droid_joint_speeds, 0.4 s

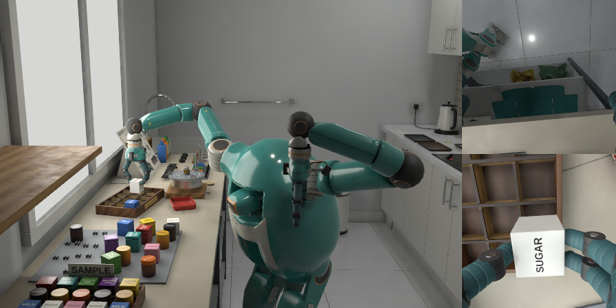R joints 88 138 -85 108 -68 79 43, 238 -602 135, -1 -1 -100, -58 81 0, 40, tips 0 -29 145, 12 28 147, -12 28 147. L joints 127 117 -71 129 -53 110 88, 267 360 272, -1 0 -100, 76 65 0, 126, tips 0 75 145, 12 -74 147, -12 -74 147. Torso joints 441. Base. Camera 1205 1229 722, -61 -76 -23, -78 63 0

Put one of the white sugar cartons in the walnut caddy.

[-0.07, -0.04, -0.20, 0.08, -0.06, -0.28, 0.02, 0.80, 0.000, 0.000, 0.000, 0.000, 0.000, 0.000, 0.000, 0.000, 0.000, 0.00, 0.00, 0.00, 0.00, 0.00, 0.00, 0.00, 0.00, 0.000, 0.000, 0.000, 0.000, 0.000, 0.000, 0.000, 0.000, 0.000, 0.000, 0.000, 0.000, 0.000]
